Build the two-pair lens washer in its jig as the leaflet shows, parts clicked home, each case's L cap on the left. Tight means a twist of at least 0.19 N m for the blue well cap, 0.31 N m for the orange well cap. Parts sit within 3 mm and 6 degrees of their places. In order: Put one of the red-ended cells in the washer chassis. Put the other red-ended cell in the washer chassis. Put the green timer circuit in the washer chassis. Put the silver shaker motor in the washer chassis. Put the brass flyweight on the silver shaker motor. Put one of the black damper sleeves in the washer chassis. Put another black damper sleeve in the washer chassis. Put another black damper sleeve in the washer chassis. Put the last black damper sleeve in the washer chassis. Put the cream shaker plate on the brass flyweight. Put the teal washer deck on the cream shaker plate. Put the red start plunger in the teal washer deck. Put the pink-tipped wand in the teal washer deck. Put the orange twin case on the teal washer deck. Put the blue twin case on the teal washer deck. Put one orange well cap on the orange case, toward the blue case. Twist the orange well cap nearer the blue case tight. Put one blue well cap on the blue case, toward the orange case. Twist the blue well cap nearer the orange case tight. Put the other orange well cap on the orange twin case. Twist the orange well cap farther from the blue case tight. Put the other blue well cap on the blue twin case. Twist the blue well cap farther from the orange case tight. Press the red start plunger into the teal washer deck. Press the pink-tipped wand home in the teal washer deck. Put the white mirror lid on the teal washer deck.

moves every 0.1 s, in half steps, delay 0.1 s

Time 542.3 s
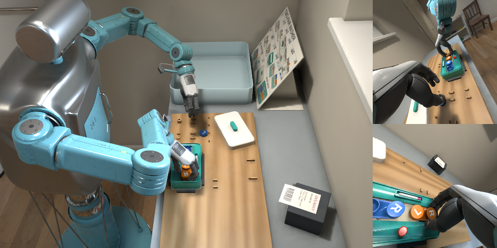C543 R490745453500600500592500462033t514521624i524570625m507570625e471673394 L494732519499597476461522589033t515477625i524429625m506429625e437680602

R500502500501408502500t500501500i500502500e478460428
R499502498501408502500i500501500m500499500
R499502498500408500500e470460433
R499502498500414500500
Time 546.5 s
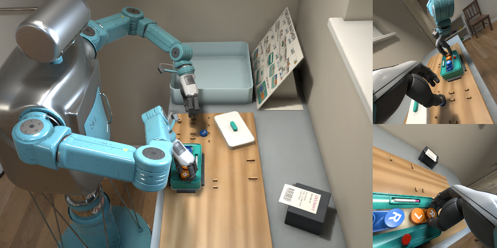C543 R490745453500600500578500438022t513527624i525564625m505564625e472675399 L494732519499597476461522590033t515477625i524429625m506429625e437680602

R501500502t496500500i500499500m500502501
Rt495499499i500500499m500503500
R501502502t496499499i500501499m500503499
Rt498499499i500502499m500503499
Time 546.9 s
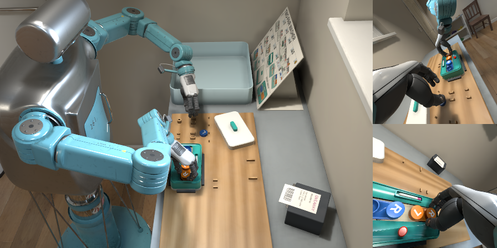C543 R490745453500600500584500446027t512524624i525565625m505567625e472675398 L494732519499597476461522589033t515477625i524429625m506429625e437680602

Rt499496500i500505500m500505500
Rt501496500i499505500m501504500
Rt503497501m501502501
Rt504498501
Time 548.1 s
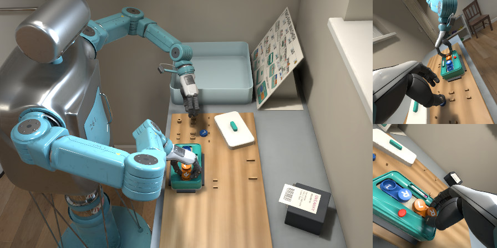C543 R490745453500600500600500503026t518527624i523569625m506569625e468666384 L494732519499597475461522589033t515477625i524429625m506429625e437680602

R499502498500452500500t497499500i501501500
Rt499504500i500498500m500498500
Rt500516496i499492498m500492498
Rt502529490i498485496m500485495
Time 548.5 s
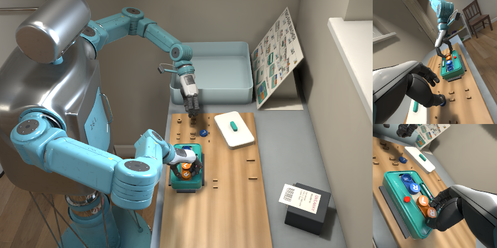C543 R490745453501600500595499531027t515527624i524568625m506569625e466664380 L494732519499597476461522589033t515477625i524429625m506429625e437680602

Rt504537483i498481493m500482492
R503500501500504500500t504536484
R503500501500518500500t504536484i497481494m499481492
R501500502500534500500i496482494e512512526
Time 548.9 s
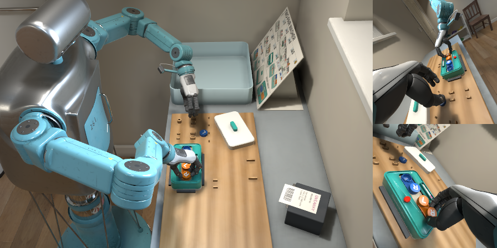C543 R490745453500600500596500528022t515529623i525566625m507568625e466664380 L494732519499597476461522590033t515477625i524429625m506429625e437680602

R501500502500540500500t505536483
R500502500500542500500t507537483
R502502499500542500500
R502500499500540500500e512514533
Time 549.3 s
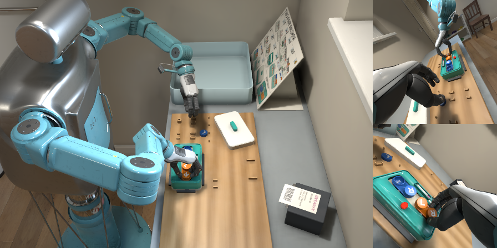C543 R490745454500600500600500500022t510529623i524564625m506568625e469668387 L494732519499597476461522589033t515477625i524429625m506429625e437680602

R502502499500526500500t513537483m499480492
R501502497
Rt516537483i497486495m499479491
hold
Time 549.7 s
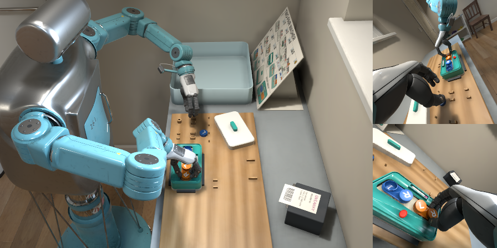C543 R490745454500600500599500485021t507530623i524563624m507568625e470669389 L494732519499597476461522590033t515477625i524429625m506429625e437680602

Rt517537482
hold
Rt518538482
hold
R502502499500504500500t519538481i497485494m497478490
R502502496500512500500
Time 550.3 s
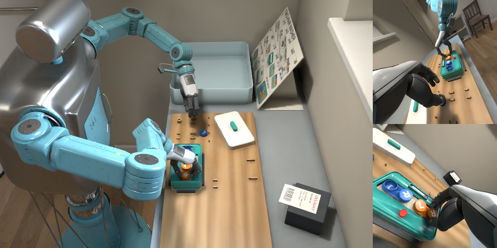C543 R490745454500600500599500485022t509529623i524564625m508568625e470669389 L494732519499597476461522589033t515477625i524429625m506429625e437680602

R502502496500520500500
R500502493498516501500t508535483
Rt495527487i498487496m499480492
hold
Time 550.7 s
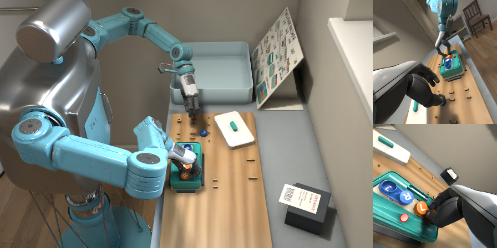C543 R490745454500600501597500477008t526540621i523558623m506566624e470671391 L494732519499597475461522589033t515477625i524429625m506429625e437680602

R498502494
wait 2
R497502492t497524489i499491496m499482492
Rt494509496i500500499m500491496
Rt491490502i501510501m500501499
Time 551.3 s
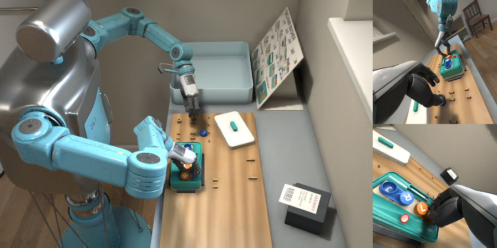C543 R490744454501600501597500476008t524539622i523557623m506566625e470670391 L494732519499597475461522589033t515477625i524429625m506429625e437680602

R497502492t491484503i501513502m501505500
Rt489483503i501513502m500505500
Rt488484502
Rt492492500i500502500
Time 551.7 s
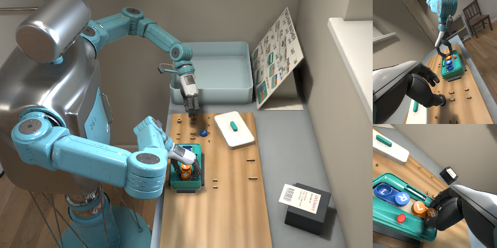C543 R490745453500600500597500475034t515522625i524572625m506571625e470670391 L494732519499597476461522590033t515477625i524429625m506429625e437680602

R500498500t496495500m500499500
R500484500m500499500
R499466498500498500500t502502500
R501450487502486499500t503504500e489458466
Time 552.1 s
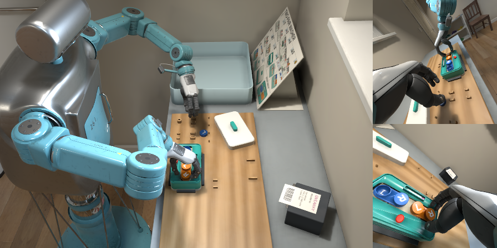C543 R490741453500600500597500476038t511518625i524571625m506571625e470668390 L494732519499597476461522590033t515477625i524429625m506429625e437680602

R502446470506468498500t504505500e469450429
R502464446511442498500e434456376
R502486424515420497500e392472346
R500496421516414494500e375484360
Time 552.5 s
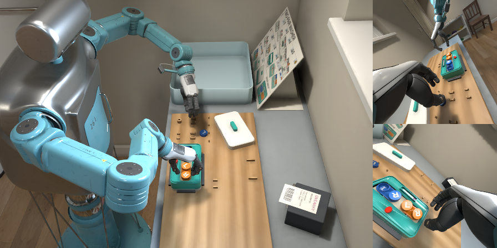C543 R490733443500600507599499516034t515522625i524571625m506571625e457660367 L494732519499597475461522589033t515477625i524429625m506429625e437680602

R499498426515420490500e385478396
R499498433513426491500
R502496453512446492500
R507494474507470493500
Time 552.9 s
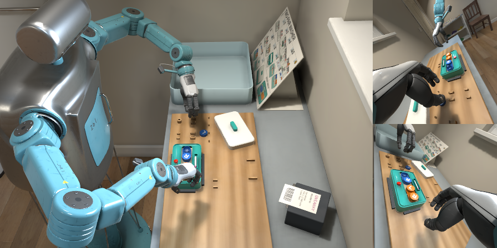C543 R490733429500599517578489562034t515523625i524571625m506571625e438653352 L494732519499597476461522589033t515477625i524429625m506429625e437681602

R502500484503482498500e497474502
R498500487503484498500e497482502
R500502486502484496500e493492497
R502500484502486496500e492508496
